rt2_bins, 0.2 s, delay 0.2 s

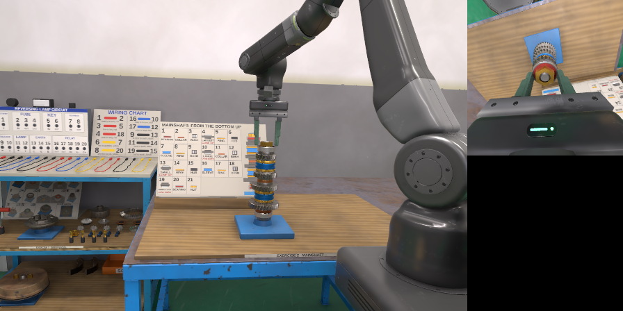R 533 209 289, 0 0 -100, 14 99 0, 48. Base. Camera -460 409 403, 98 -10 -16, -10 -99 3

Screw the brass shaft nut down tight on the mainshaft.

0 128 128 128 128 128 212 143 128 128 128
